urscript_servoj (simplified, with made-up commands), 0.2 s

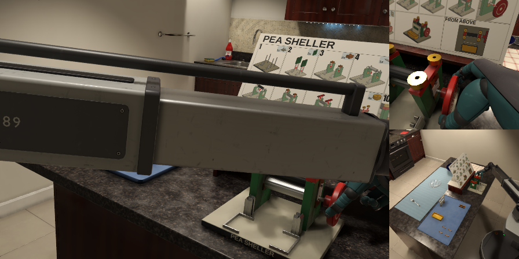R joints 37 86 245 47 -83 -39, 711 -298 79, -11 55 -83, 99 17 -2, 76, tips 12 2 122, 23 94 122, 5 92 123, -8 28 70, -16 29 62. Torso joints 702. Base. Camera 88 -540 381, 67 69 -29, 73 -68 7
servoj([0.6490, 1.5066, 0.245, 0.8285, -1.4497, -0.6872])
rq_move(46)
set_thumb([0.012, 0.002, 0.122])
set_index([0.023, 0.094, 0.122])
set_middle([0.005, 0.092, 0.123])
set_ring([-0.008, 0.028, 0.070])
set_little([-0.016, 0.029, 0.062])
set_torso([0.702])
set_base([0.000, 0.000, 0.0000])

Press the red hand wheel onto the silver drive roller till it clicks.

servoj([0.6537, 1.5061, 0.249, 0.8303, -1.4583, -0.6945])
rq_move(87)
set_thumb([0.017, 0.031, 0.120])
set_index([0.023, 0.082, 0.123])
set_middle([0.006, 0.080, 0.122])
set_ring([-0.008, 0.028, 0.067])
set_little([-0.015, 0.029, 0.064])
set_base([0.000, 0.000, 0.0008])
